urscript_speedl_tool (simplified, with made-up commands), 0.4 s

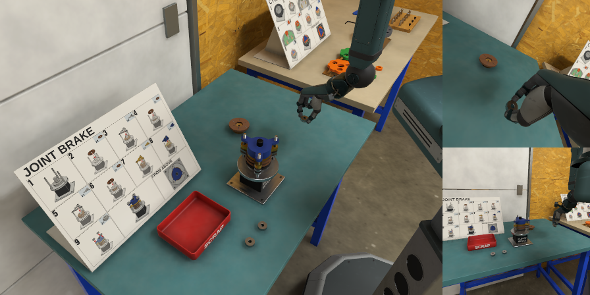R 269 688 877, -14 99 -8, -53 -1 85, 10, tips 15 29 124, 16 64 125, 7 45 63. Base. Camera 790, 0 69 73, 100 0 0

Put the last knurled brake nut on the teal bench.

speedl(in_tool([-0.076, 0.018, 0.154, -0.02, 0.00, 0.11]), a=5)
rq_move(255)
set_thumb([0.000, 0.000, 0.000])
set_index([0.000, 0.000, 0.000])
set_middle([0.000, 0.000, 0.000])
set_base([0.000, 0.000, 0.000])
